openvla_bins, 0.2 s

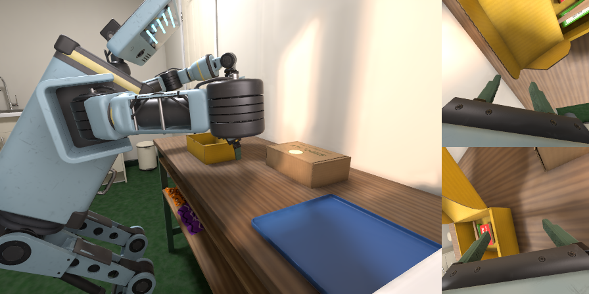R 39 -3 839, 16 64 75, 40 65 -64, 110. L 88 -224 1121, 25 90 36, -92 10 38, 60. Base. Camera 297, -3 -96 -26

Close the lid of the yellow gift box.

128 129 127 128 128 128 254 130 150 134 127 128 128 139 128 128 128
